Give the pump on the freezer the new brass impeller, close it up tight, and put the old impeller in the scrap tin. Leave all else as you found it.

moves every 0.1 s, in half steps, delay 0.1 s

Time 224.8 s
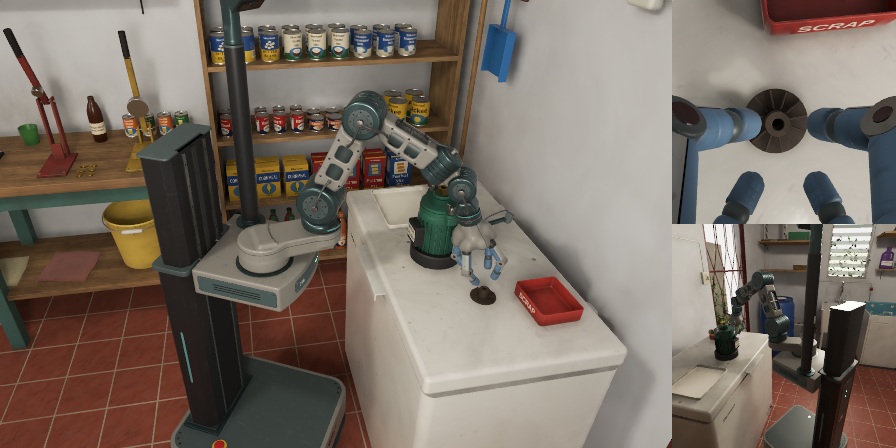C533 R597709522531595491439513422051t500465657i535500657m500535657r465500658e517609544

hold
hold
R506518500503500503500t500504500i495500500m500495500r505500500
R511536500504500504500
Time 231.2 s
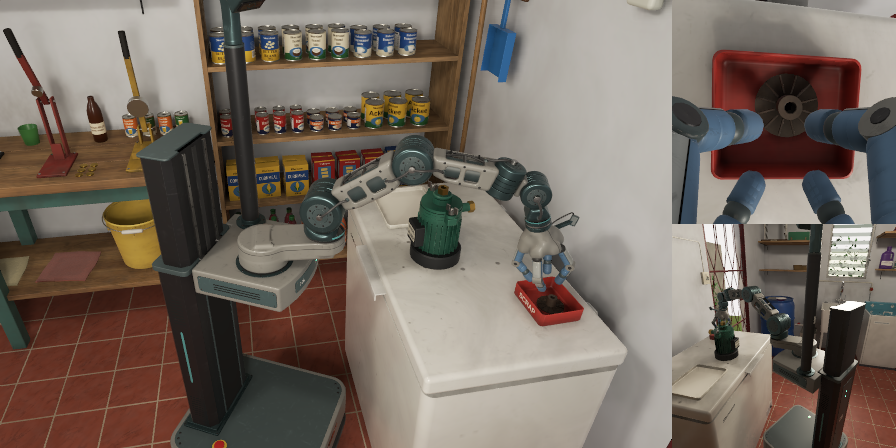C533 R632702515530595495458509410048t500467657i533500657m500533657r466500657e543627532

R432430508486468500500e430434532
R432432511486468500500
R435434511486470500500
R442440506487474501500
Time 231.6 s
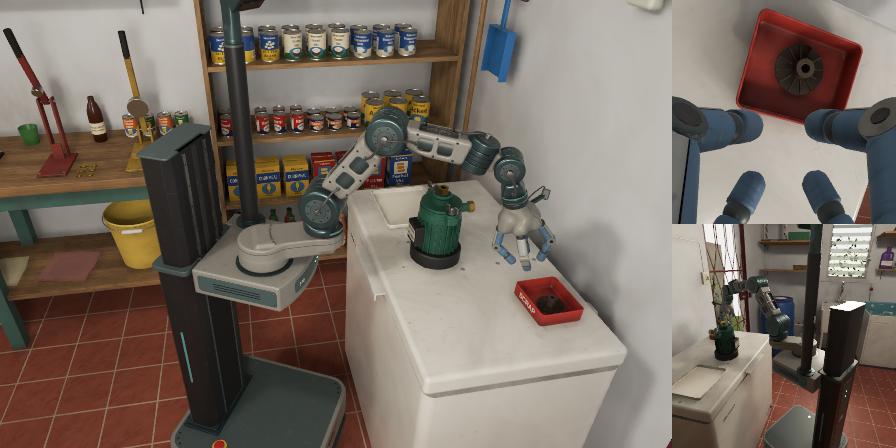C533 R617688516533594493480499402048t500467657i533500657m500533657r466500657e527613538

R450450507490478501500
R465464504493484501500
R476476501496488501500
R490490501
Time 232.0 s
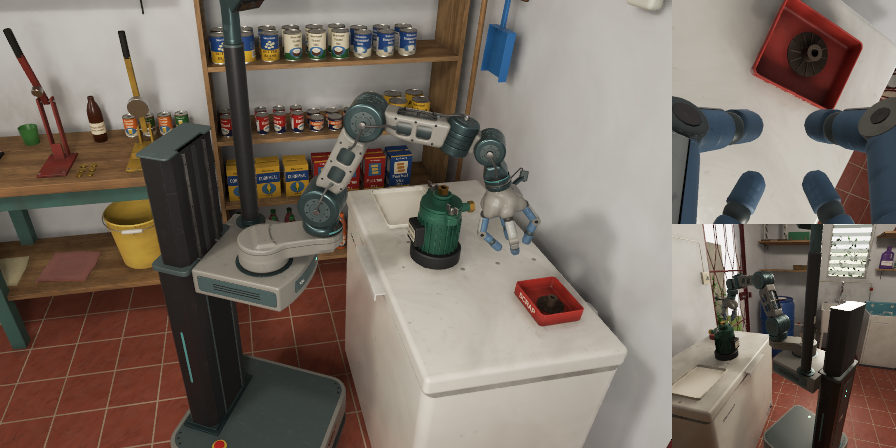C533 R609679517534594492493494400048t500467657i533500657m500533657r466500657e517608540

R497496500
hold
hold
hold
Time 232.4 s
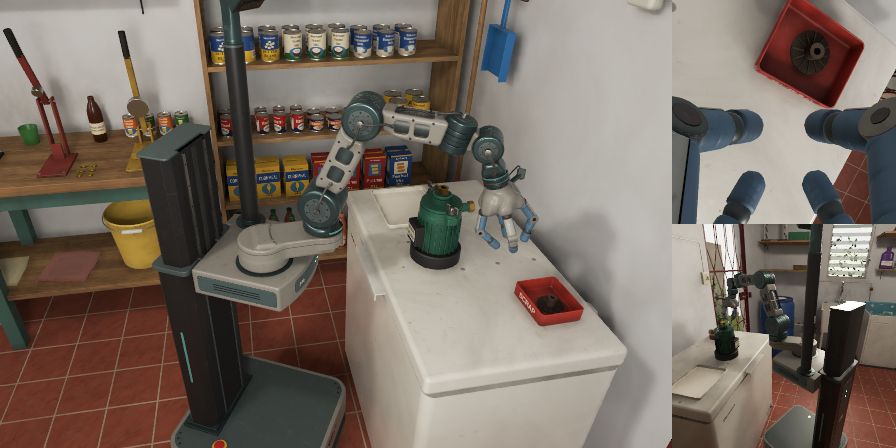C533 R608679517534594492494494400048t500467657i533500657m500533657r466500657e517608540

hold
hold
hold
hold
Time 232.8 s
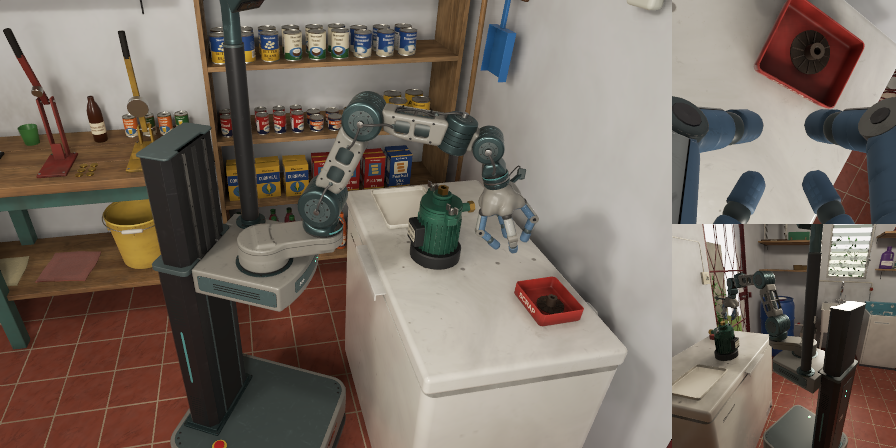C533 R608679517534594492494494400048t500467657i533500657m500533657r466500657e517608540

hold
hold
hold
hold
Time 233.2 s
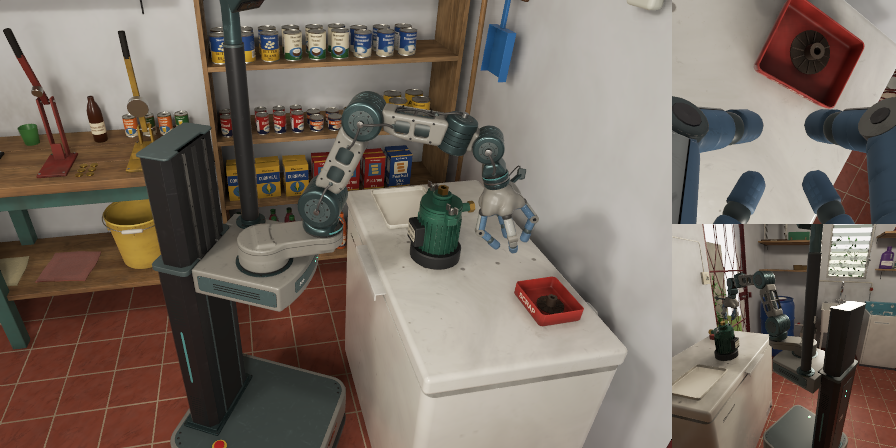C533 R609679517534594492494494400048t500467657i533500657m500533657r466500657e517608540

hold
hold
hold
hold
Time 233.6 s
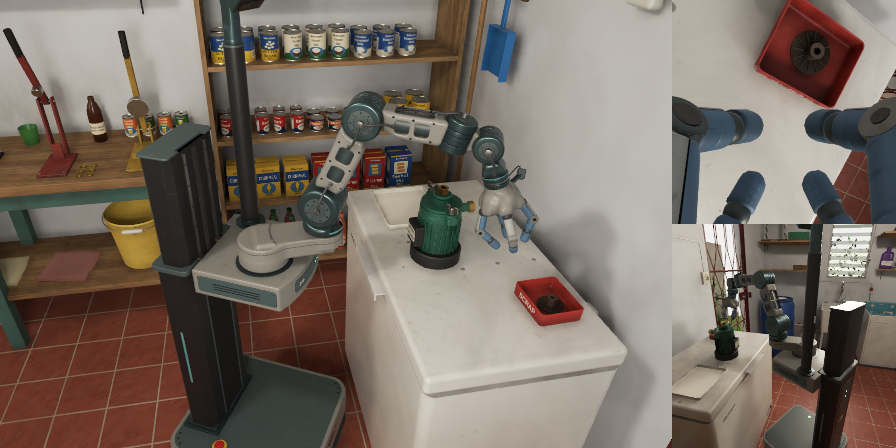C533 R609679517534594492494494400048t500467657i533500657m500533657r466500657e517608540

done
